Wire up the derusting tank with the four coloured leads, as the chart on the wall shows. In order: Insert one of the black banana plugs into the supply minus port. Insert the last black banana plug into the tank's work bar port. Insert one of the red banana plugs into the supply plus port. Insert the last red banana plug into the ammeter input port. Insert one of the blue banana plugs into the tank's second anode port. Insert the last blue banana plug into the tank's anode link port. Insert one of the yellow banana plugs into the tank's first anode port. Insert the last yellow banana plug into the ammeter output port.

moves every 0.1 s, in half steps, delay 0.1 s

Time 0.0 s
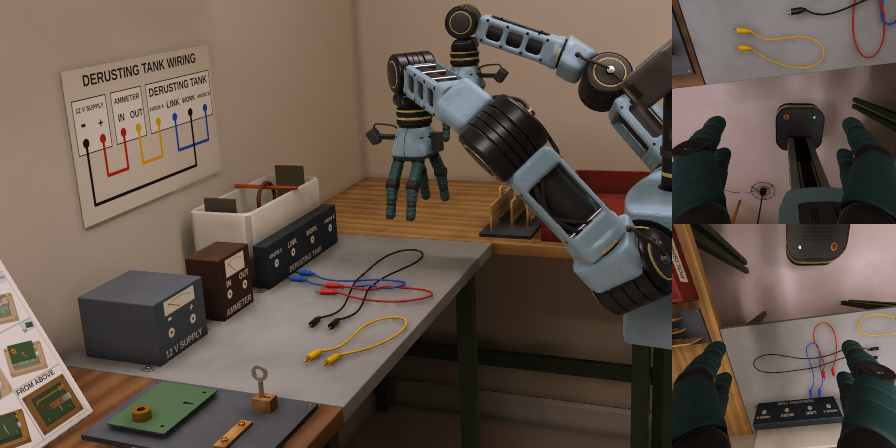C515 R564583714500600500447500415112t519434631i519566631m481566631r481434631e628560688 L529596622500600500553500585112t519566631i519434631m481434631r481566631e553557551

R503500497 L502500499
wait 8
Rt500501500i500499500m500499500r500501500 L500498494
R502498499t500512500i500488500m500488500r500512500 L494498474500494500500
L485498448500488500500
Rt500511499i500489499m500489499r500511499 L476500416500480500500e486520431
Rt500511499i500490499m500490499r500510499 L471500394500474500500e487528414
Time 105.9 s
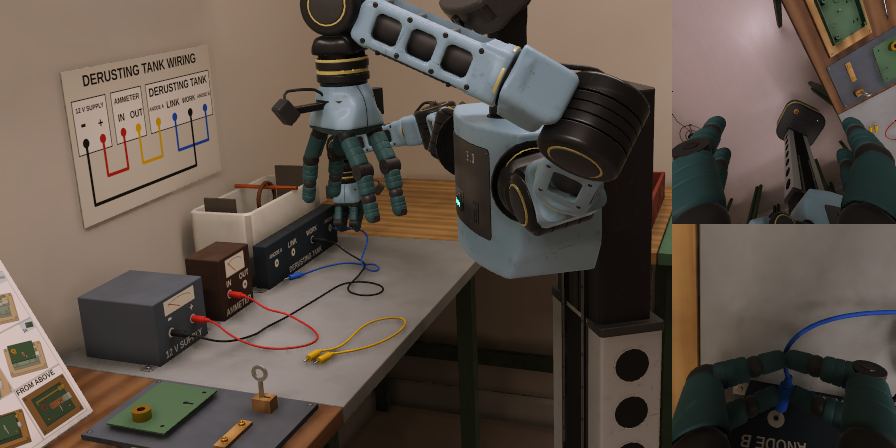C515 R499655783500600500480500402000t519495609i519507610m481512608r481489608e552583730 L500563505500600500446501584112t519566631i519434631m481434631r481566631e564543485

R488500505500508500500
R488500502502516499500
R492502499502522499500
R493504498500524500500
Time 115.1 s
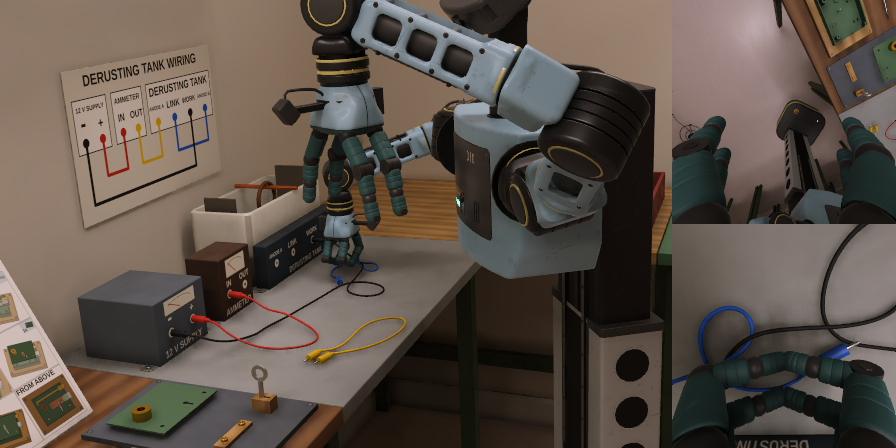C515 R493658731500600500457500410000t519496607i519505608m481504607r481496608e567582728 L500563504500600500446501584112t519566631i519434631m481434631r481566631e564543485

R492476496
hold
hold
Rt500514486i500479475m500480476r500521475
Rt500512488i500482479m500483480r500518479
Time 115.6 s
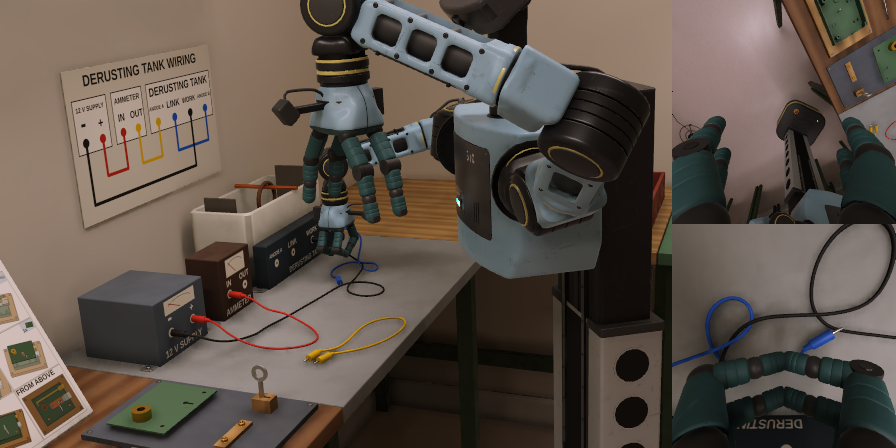C515 R492655731500600500457500410000t519496607i519505608m481504607r481496608e566582729 L500563504500600500446501584112t519566631i519434631m481434631r481566631e564543485

Rt500509491i500485484m500486485r500514484
Rt500506493i500489488m500490489r500511488e498492501
Rt500503496i500494492m500494493r500506492e495470504
Rt500500499i500498497m500499497r500502497e490456503 Le500500500
Rt500497501i500503501m500503501r500497501e486450502
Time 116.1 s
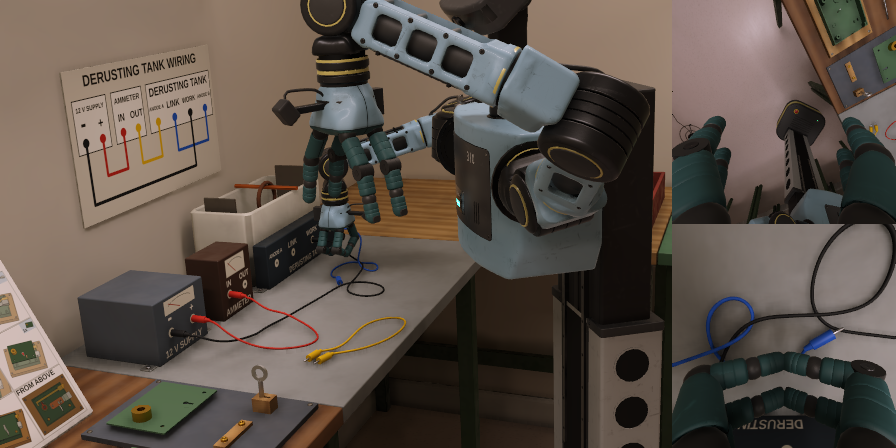C515 R492655731500600500457500410000t519495606i519505606m481505606r481495607e566580729 L500563504500600500446501584112t519566631i519434631m481434631r481566631e564543485

Ri500504501m500504501r500497501e483448501
R501498502t500498501i500503501r500497501e484448500
Rt500503498i500496497m500496497r500504497e480448498
Rt500511491i500484485m500484486r500516485e479450497
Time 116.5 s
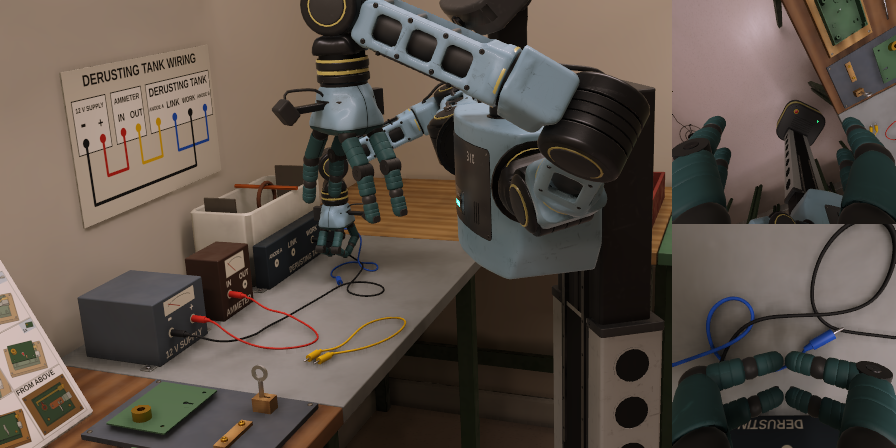C515 R492655731500600500457500410001t519492607i519509607m481509607r481492608e563571729 L500563504500600500446501584112t519566631i519434631m481434631r481566631e564543485

Rt500501502i500500502m500500503r500500502e478450495
Rt500498503i500502504m500502504r500498504e476450494
Rt500496501i500503501m500504501r500497501e472452492
Rt500497500i500502500m500502500e471452490
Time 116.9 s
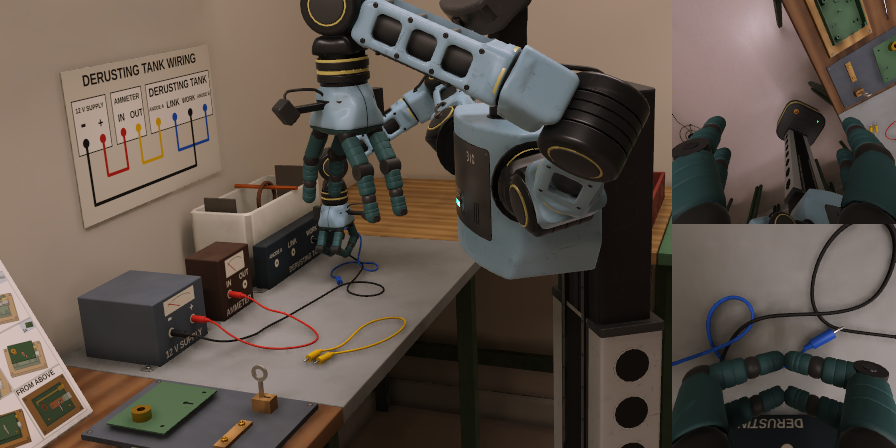C515 R492655731500600500457500410000t519493609i519507608m481507608r481493609e559563728 L500563504500600500446501584112t519566631i519434631m481434631r481566631e564543485

R502486499t500497500i500503500m500503500r500497500
R502468499t500492501i500509501m500509501r500491501e499466490
R500454494498510501500t500487501i500514501m500514501r500486501
R502448490500524500500t500488501i500513501m500513501r500487501
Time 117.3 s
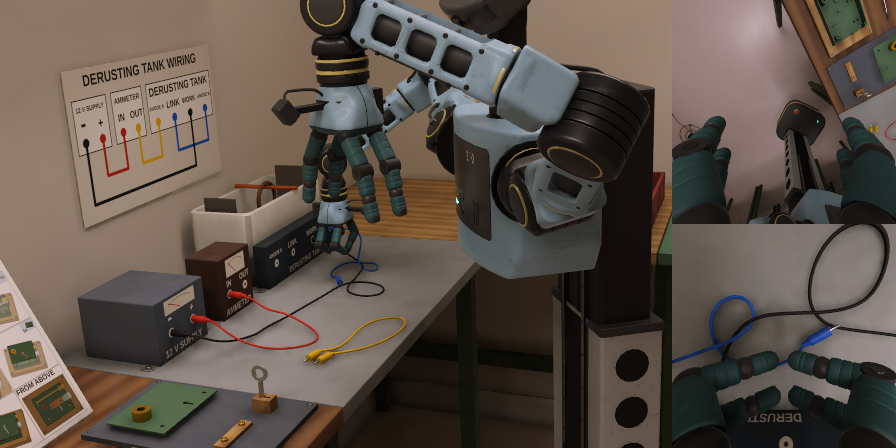C515 R492651731500600500456500410016t519483609i519516609m481516609r481485609e556554726 L500563504500600500446501584112t519566631i519434631m481434631r481566631e564543485

R501460489500550500500t500493500
R502476490500576500500m500503500
R502490493500594500500i500501500r500499500e503494497
R502496493498602501500e502498499
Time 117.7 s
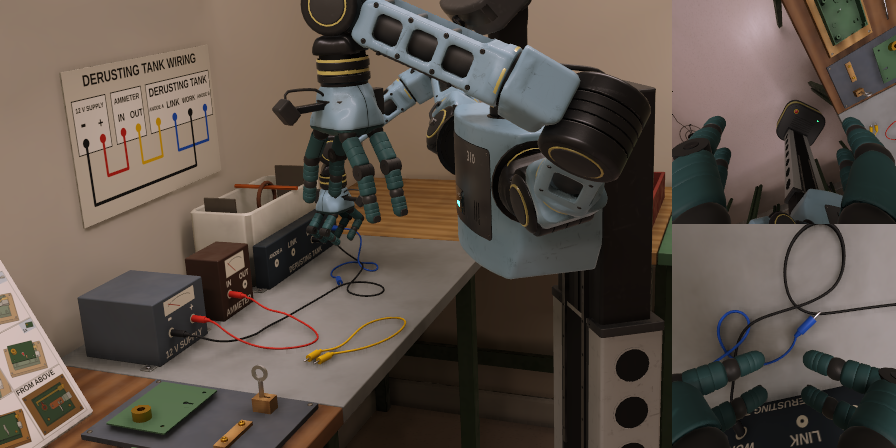C515 R492646729500600500424500435031t519477609i519524609m481523609r481477609e558551725 L500563504500600500446501584112t519566631i519434631m481434631r481566631e564543485

R501498492498602501500t500501500i500499500m500499500r500501500
R501498492500604500500
R501498492500604500500
R501498492500604500500
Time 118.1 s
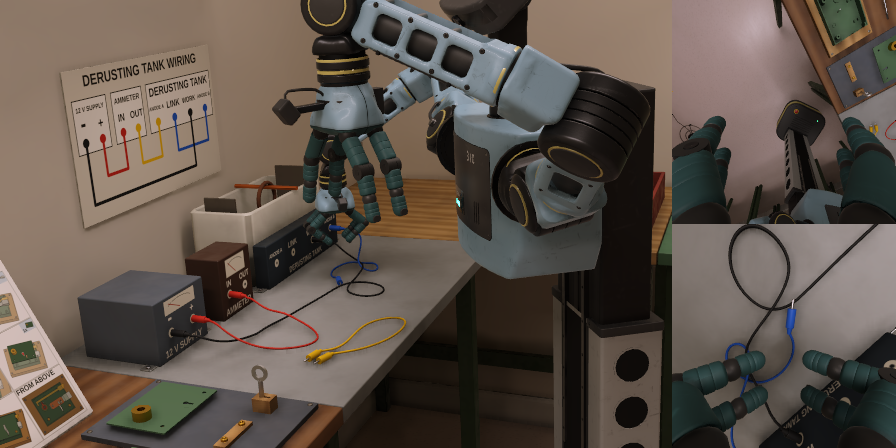C515 R492645728500600500401500485029t519477609i519523609m481523609r481477609e557551725 L500563504500600500446501584112t519566631i519434631m481434631r481566631e564543485

R501500492500602500500
R502500490500602500500
R501500489501604502500
R501500489501604502500
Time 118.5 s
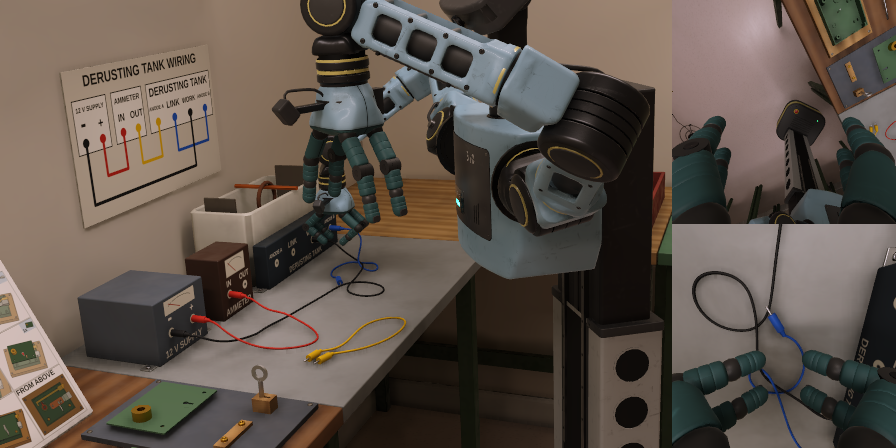C515 R492645726500600500416500554029t519478609i519523609m481523609r481478609e556549724 L500563504500600500446501584112t519566631i519434631m481434631r481566631e564543485

R501502489500604500500
R499502490498604501500
R499502490498604501500
R501500492501602502500
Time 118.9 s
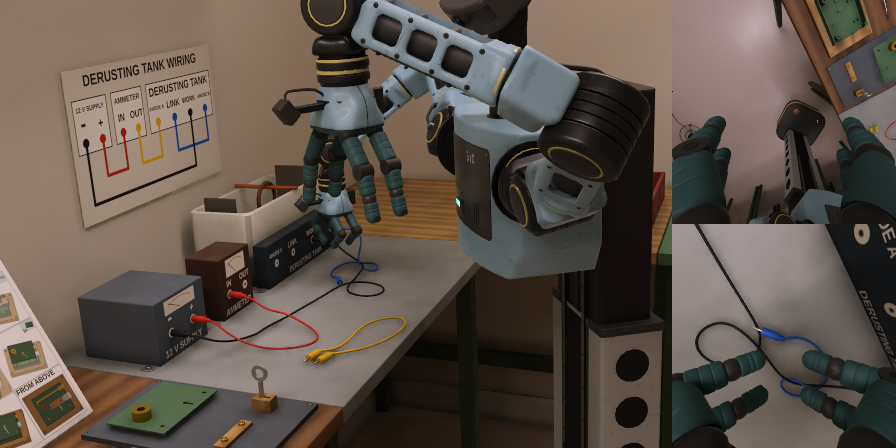C515 R491646724500600500457500590029t519478609i519523609m481523609r481478609e554547724 L500563504500600500446500584112t519566631i519434631m481434631r481566631e564543485

R502500490500602500500
R501500489500604500500
R501502489500604500500
R501502489500604500500
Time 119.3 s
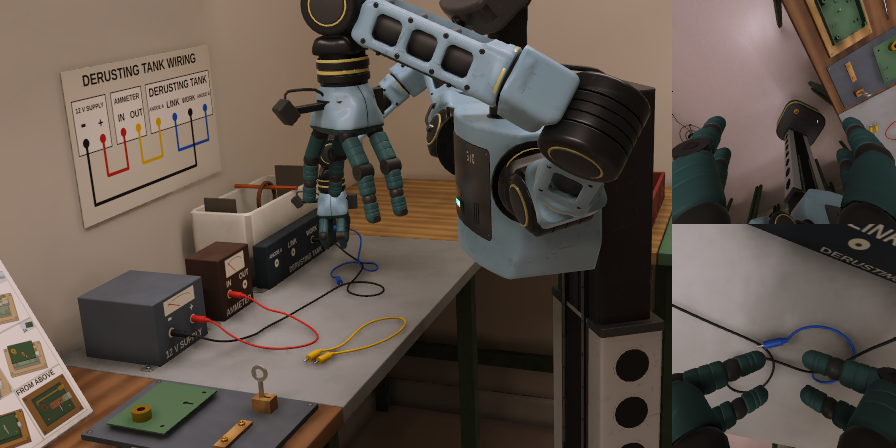C515 R491646722501600500527500596029t519478609i519523609m481522609r481478609e552545723 L500563504500600500446500584112t519566631i519434631m481434631r481566631e564543485

R502502490500602500500e483480489
R501500489501602502500e480476486
R501500489500604500500e478478487
R499500490500604500500
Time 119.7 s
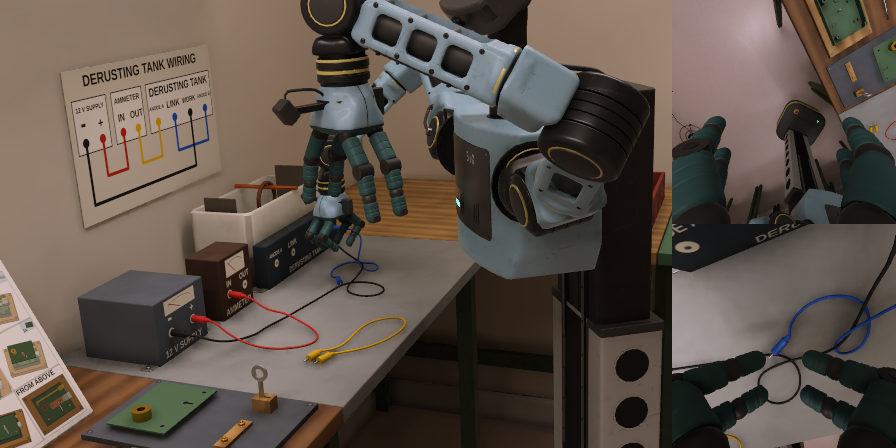C515 R491647721501600500579499561029t519478609i519523609m481522609r481478609e549541720 L500563504500600500446501584112t519566631i519434631m481434631r481566631e564543485

R501500492498594501500e475474482
R501500492500578500500e443446454
R500500494500552500500e436446449
R500500494500526500500
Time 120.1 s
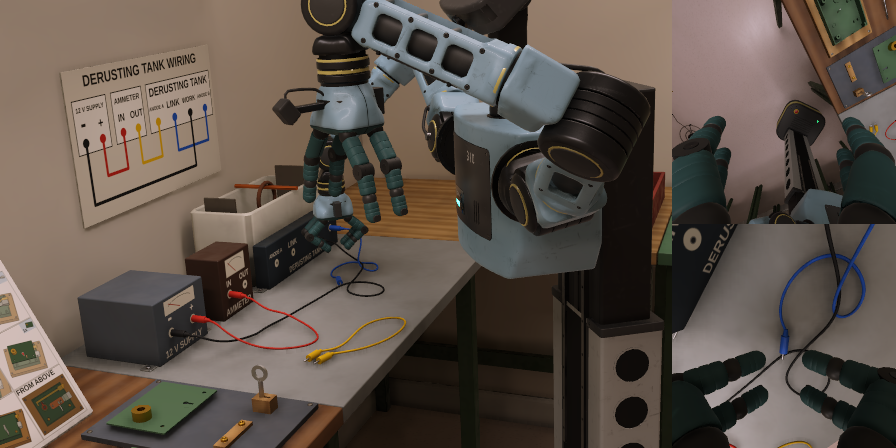C515 R491647720501600500598499518029t519478609i519523609m481522609r481478609e544537717 L500562505500600499446501584112t519566631i519434631m481434631r481566631e564543485

R500500497
hold
hold
hold
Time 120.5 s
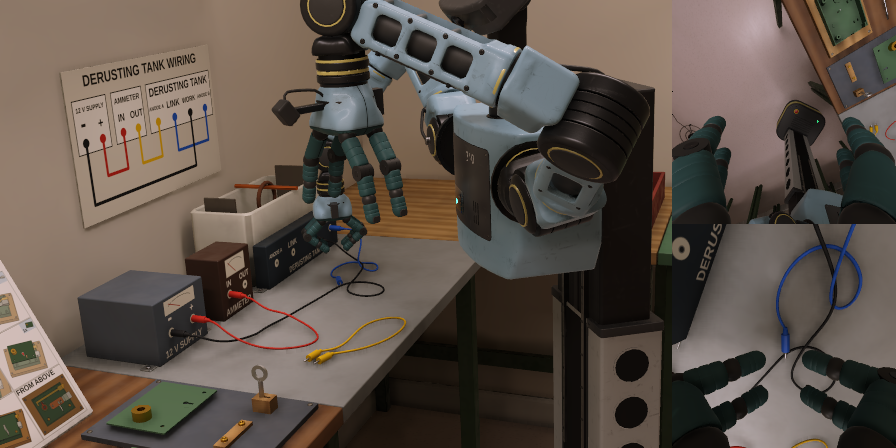C515 R491647719501600499599499511029t519478609i519523609m481522609r481478609e539533713 L500563504500600500446500584112t519566631i519434631m481434631r481566631e564543485

hold
R501514507501496502500
R500532516501494502500
R499552524501490502500
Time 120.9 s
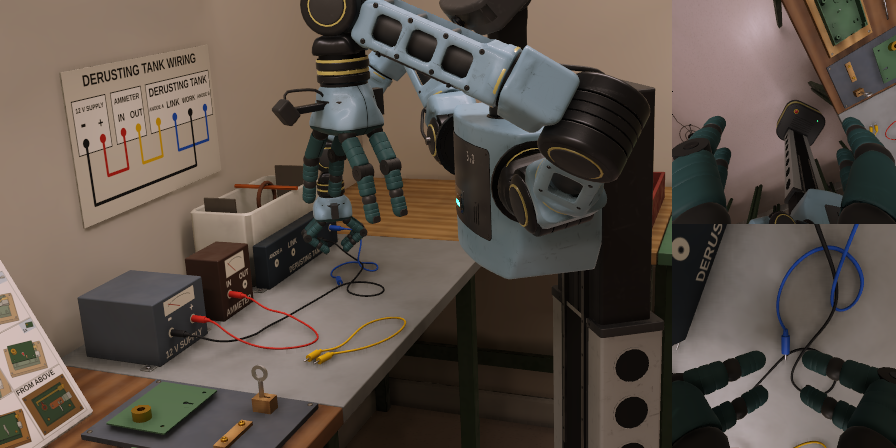C515 R491648720500600500599500513029t519478609i519523609m481522609r481478609e539533713 L500563504500600500446500584112t519566631i519434631m481434631r481566631e564543485

R498562528501486502500e467542520
R499564524501486502500e459538514
R500558518501490502500e457530505
R501546510501494502500e463524503
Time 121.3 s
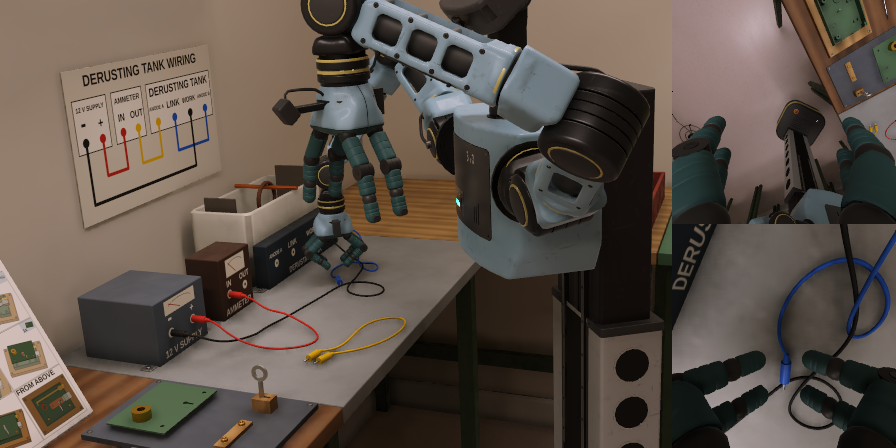C515 R490661724500600500598500521029t519478609i519523609m481522609r481478609e532541717 L500562505500600500446500584112t519566631i519434631m481434631r481566631e564543485

R501536504e469520500
R501526502e475514498
R503520500500500500500e479512497
R503512500
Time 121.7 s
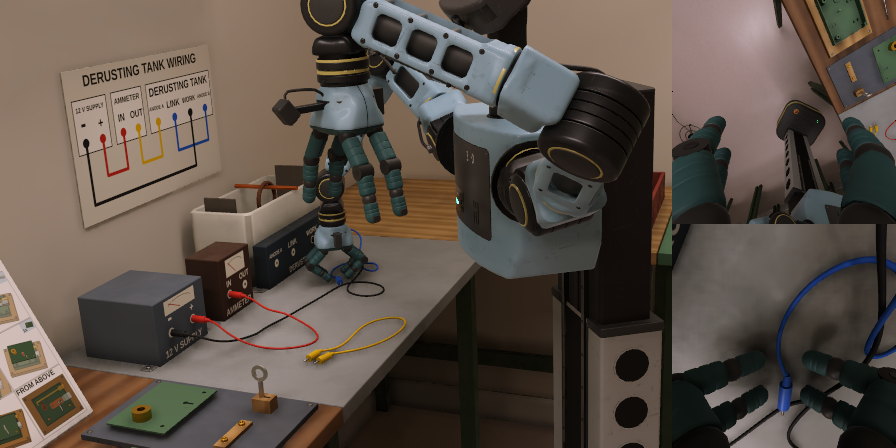C515 R490666725500600500598500522029t519478609i519523609m481522609r481478609e528544717 L500563504500600500446500584112t519566631i519434631m481434631r481566631e564543484

hold
hold
hold
Rt500505500i500495500m500495500r500505500
hold
